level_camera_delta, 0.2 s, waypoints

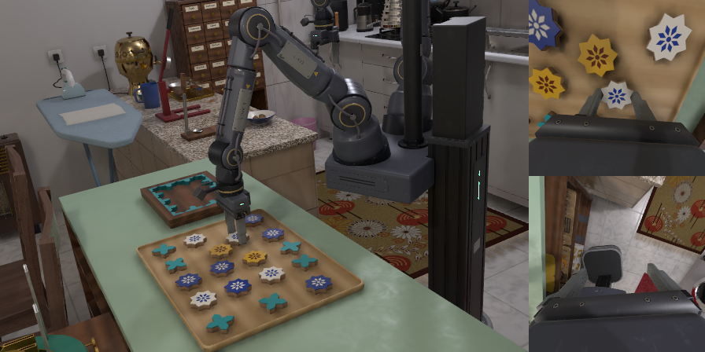R 181 377 1986, 0 100 0, 64 0 77, 110. L -144 668 1306, 0 100 -1, -47 0 88, 56. Base. Camera 694, -4 36 93, 99 11 0

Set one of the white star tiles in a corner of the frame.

R500500500500500500500 L500488500500500500497 B500500500
